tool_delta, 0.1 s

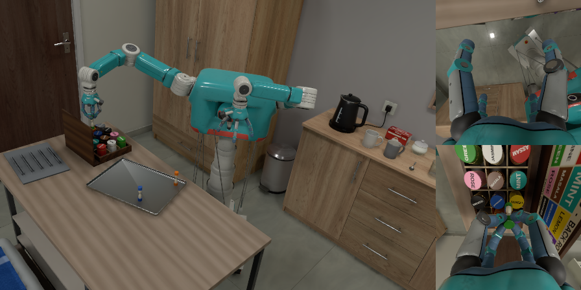R -524 884 1627, 0 100 0, -100 0 -7, 14, tips 0 -12 123, 14 0 123, 0 15 123, -13 0 123. L 165 763 1392, 0 100 0, -99 0 10, 126, tips 0 73 123, 73 0 123, 0 -73 123, -73 0 123. Base. Camera 1071, 6 51 86, 99 -12 0

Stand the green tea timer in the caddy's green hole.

R468546501500500500487t500509495i486500493m500487493r513500493 L500500500 B500500500
